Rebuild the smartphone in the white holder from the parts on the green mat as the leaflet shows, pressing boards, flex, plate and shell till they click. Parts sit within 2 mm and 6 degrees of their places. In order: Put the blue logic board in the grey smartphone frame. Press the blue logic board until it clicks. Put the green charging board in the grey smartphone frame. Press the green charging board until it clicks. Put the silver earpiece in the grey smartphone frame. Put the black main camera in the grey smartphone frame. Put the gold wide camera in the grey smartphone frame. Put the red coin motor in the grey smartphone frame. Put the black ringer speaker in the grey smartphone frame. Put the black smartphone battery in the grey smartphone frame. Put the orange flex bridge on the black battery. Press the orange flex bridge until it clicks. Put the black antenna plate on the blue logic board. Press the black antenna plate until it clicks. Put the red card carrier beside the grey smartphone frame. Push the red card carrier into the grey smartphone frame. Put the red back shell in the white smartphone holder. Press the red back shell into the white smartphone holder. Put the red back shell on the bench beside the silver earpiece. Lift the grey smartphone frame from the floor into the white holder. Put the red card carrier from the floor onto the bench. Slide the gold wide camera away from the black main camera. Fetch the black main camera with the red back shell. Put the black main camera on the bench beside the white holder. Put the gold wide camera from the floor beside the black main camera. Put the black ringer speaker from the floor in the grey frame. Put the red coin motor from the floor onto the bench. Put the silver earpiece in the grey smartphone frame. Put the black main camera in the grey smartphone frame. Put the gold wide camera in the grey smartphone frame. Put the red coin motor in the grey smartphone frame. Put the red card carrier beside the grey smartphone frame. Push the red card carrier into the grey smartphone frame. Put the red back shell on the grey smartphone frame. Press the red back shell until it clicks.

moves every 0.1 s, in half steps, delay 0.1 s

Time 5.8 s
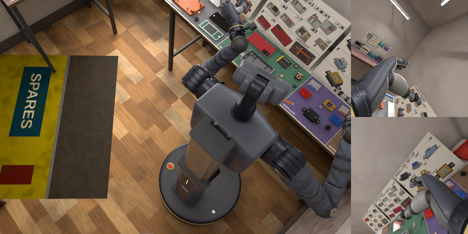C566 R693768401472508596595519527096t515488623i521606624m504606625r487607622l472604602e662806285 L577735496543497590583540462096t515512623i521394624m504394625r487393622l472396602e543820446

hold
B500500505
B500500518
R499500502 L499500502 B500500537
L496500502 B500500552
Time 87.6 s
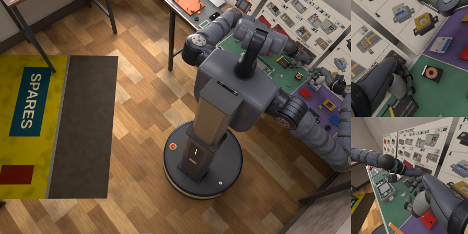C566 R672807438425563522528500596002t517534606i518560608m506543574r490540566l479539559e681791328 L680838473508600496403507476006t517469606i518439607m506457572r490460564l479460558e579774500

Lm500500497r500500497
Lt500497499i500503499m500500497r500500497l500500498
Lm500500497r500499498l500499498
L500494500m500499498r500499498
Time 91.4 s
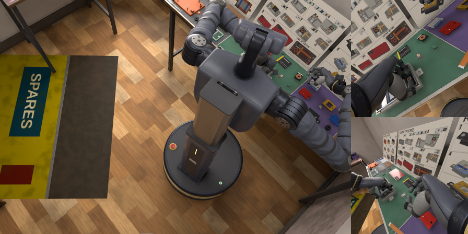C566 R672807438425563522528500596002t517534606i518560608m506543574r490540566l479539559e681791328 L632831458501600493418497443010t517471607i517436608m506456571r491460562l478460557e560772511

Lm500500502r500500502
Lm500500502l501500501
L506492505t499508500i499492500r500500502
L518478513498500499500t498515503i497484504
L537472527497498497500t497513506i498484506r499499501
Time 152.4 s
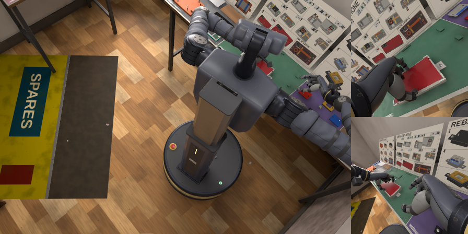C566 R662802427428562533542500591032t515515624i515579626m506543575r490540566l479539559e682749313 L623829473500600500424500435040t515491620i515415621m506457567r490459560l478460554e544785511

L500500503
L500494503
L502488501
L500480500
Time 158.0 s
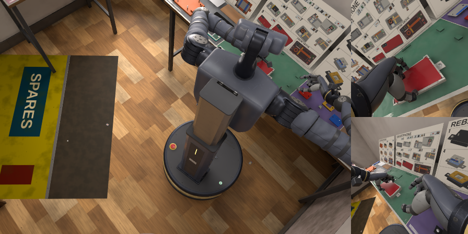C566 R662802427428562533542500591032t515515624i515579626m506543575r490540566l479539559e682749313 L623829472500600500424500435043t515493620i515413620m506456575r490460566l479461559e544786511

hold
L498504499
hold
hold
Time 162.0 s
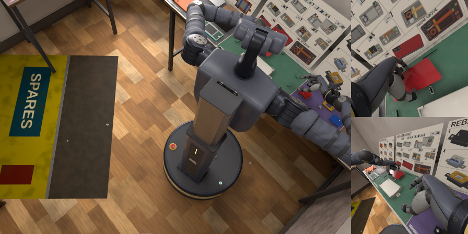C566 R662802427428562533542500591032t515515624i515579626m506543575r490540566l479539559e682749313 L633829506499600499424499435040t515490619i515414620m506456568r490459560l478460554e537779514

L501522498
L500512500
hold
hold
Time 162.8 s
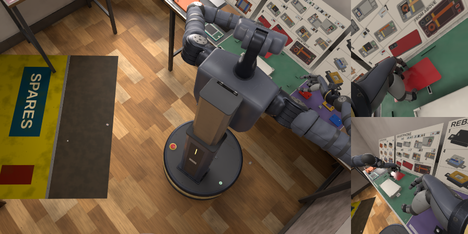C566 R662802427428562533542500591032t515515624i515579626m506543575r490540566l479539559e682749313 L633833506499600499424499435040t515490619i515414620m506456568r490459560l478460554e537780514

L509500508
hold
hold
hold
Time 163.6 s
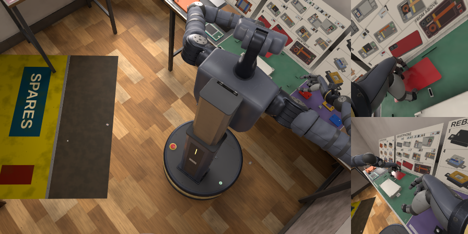C566 R662802427428562533542500591032t515515624i515579626m506543575r490540566l479539559e682749313 L634833507499600499424499435041t516491619i515414620m506456568r490459560l478460554e537780514

Lt498503504i500495505
Lt498506503i500495503m500500503r500500502l500501502
Lt499506502i500497502m500500505r500502503l501502503
Lt501506501m500500505r500502503
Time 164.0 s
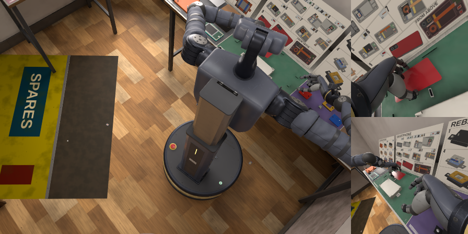C566 R662802427428562533542500591032t515515624i515579626m506543575r490540566l479539559e682749313 L634833507499600499424499435047t514494623i515408625m506456568r490459560l478460554e538780514

Lt502504500r500501503l501501502
Lt501501500m500500502l500500502
hold
L500490500r500499501
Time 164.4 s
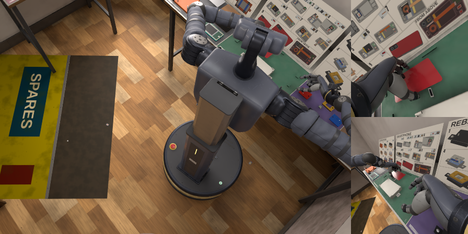C566 R662802427428562533542500591032t515515624i515579626m506543575r490540566l479539559e682749313 L634833507499600499424499435053t516500624i515407626m506456573r490461564l479462558e538780514

L500474500r500499501l500499501
L500462500r500499501
L500458500
L499460502
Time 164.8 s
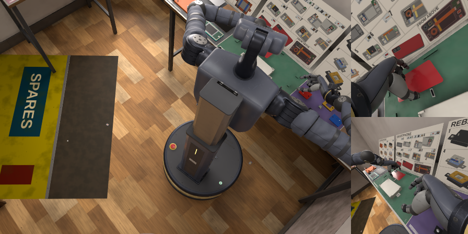C566 R662802427428562533542500591032t515515624i515579626m506543575r490540566l479539559e682749313 L634828507500600499424499435053t515499624i515407626m506456574r490460565l479461559e538778515

L500464500
L500478500
L500490500
L500498500
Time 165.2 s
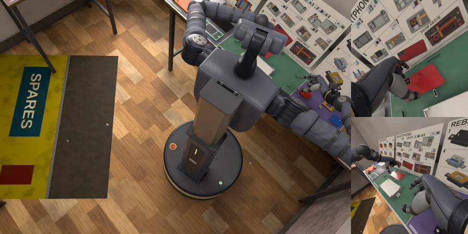C566 R662802427428562533542500591032t515515624i515579626m506543575r490540566l479539559e682749313 L634821507500600499424499435053t515499624i515407626m506456574r490460566l479461559e538776515

hold
hold
L485490502497500497500
L465480504494500495500
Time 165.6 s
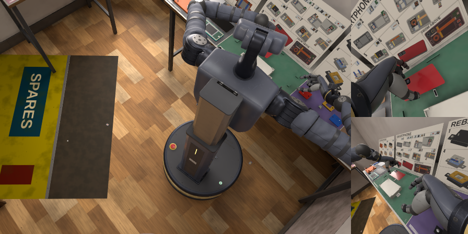C566 R662802427428562533542500591032t515515624i515579626m506543575r490540566l479539559e682749313 L634821507499600499424499435053t515499624i515407626m506456574r490460566l479461559e538775515

L447468506491500492500
L432458507488500489500e411474504
L424454510486500488500
L421452511485500487500
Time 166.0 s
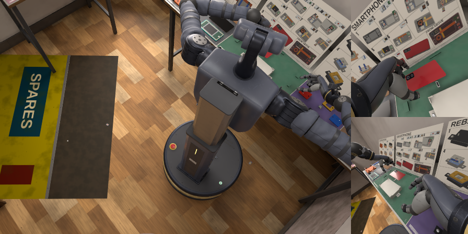C566 R662802427428562533542500591032t515515624i515579626m506543575r490540566l479539559e682749313 L624814508505600493424499435053t515499624i515407626m506456574r490460566l479461559e524772516

L425456509486502488500
L434460508488502489500
L449470506491500492500
L468480503494500495500
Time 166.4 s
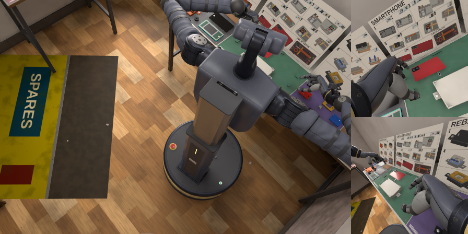C566 R662802427428562533542500591032t515515624i515579626m506543575r490540566l479539559e682749313 L609805509514598484423501436053t515499624i515407626m506456574r490460566l479461559e503766513

L485490502496500499500
hold
hold
hold
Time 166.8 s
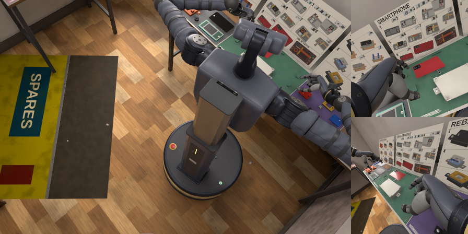C566 R662802427428562533542500591032t515515624i515579626m506543575r490540566l479539559e682749313 L604802510516597481424500435053t515499624i515407626m506456574r490460566l479461559e497764511

hold
hold
hold
Re497510497 Le498500499
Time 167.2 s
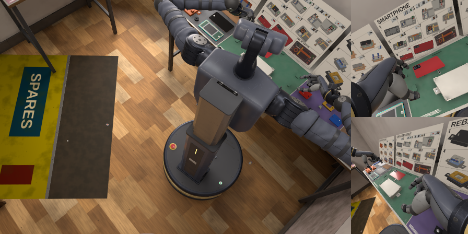C566 R662802427428562533542500591032t515515624i515579626m506543575r490540566l479539559e682749313 L604802510516597481424500435053t515499624i515407626m506456574r490460566l479461559e497764511

hold
hold
Re497510497 Le498500499
hold
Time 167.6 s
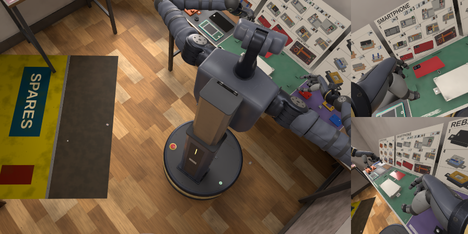C566 R662802427428562533542500591032t515515624i515579626m506543575r490540566l479539559e682750313 L604802510516597481424500435053t515499624i515407626m506456574r490460566l479461559e497764511

Re497512497 Le500498500
hold
Re497512497 Le501500498
hold
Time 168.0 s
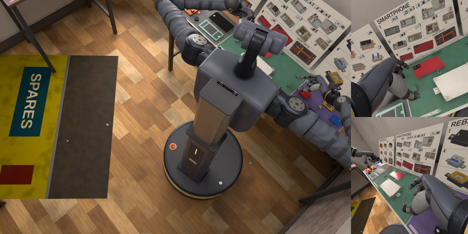C566 R662802427428562533542500591032t515515624i515579626m506543575r490540566l479539559e681753312 L604802510516597481424500435053t515499624i515407626m506456574r490460566l479461559e497764511

Re496508499
hold
Re495514496 Le501502498
hold
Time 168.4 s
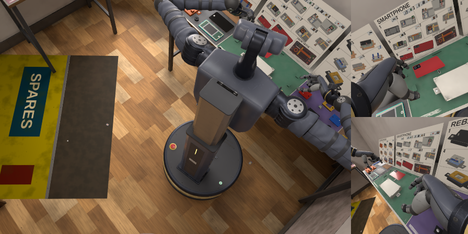C566 R662802427428562533542500591032t515515624i515579626m506543575r490540566l479539559e681754312 L604802510516597481424500435053t515499624i515407626m506456574r490460566l479461559e497765511

Re494516498
Le497494500
Re493518496
Re493524496
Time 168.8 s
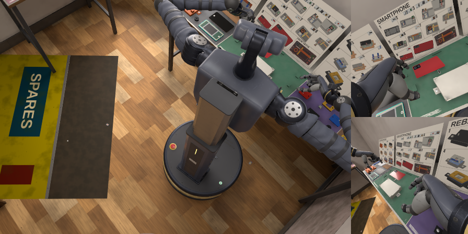C566 R662802427428562533542500591032t515515624i515579626m506543575r490540566l479539559e680757311 L605802510516597481424500435053t515499624i515407626m506456574r490460566l479461559e497765511

Re493528496
Re494520498
hold
hold
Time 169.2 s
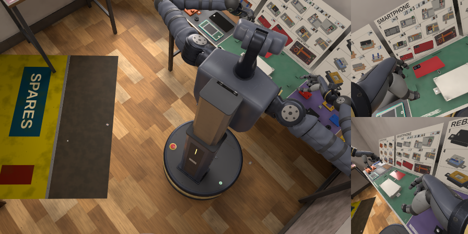C566 R662802427428562533541500591032t515515624i515579626m506543575r490540566l479539559e679762310 L605802510516597481424500435053t515499624i515407626m506456574r490460566l479461559e497764511

hold
B500500497
B499500489
B498500476
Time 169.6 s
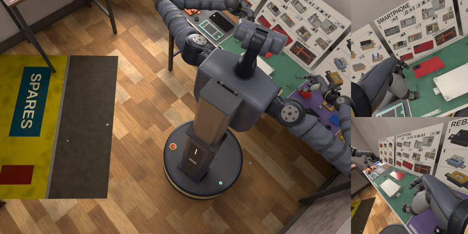C566 R662802427428562533542500591032t515515624i515579626m506543575r490540566l479539559e678762310 L605802510516597481423500436053t515499624i515407626m506456574r490460566l479461559e497764511

B497500463
R501500496 L503498497 B497500451
B496500442
B495500434
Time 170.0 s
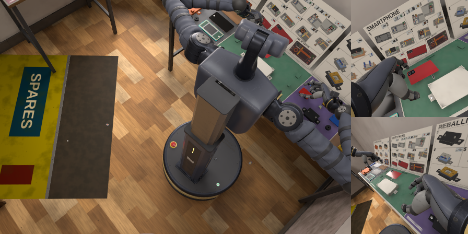C566 R665802416432562540551500586032t515515624i515579626m506543575r490540566l479539559e669762298 L616802504514597479417500444053t515499624i515407626m506456574r490460566l479461559e510764516

L501500498 B494500428
R498498499 B494500424
B494500422
B494500422
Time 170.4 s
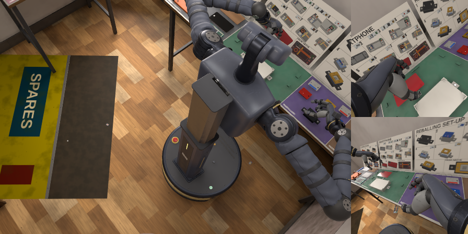C566 R667802392442562553567500574032t515515624i515579626m506543575r490540566l479539559e646762276 L638802489510597477407500462053t515499624i515407626m506456574r490460566l479461559e536764523

B495500425
B495500430
B495500436
L499500502 B495500444
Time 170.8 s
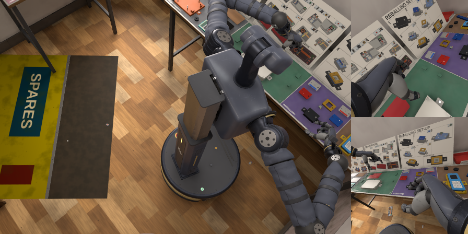C566 R664802367455562565582500557032t515515624i515579626m506543575r490540566l479539559e618762259 L657802468504597475401500483053t515499624i515407626m506456574r490460566l479461559e566764524

B496500455
B497500467
R500500503 L500500503 B499500479
B499500491
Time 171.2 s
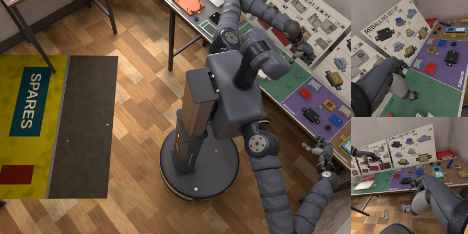C566 R659802352465562571589500545032t515515624i515579626m506543575r490540566l479539559e598762251 L666802453501597475400500497053t515499624i515407626m506456574r490460566l479461559e584764521

L499500504 B491500499
R500500503 B476500502
B461500500
B451500499
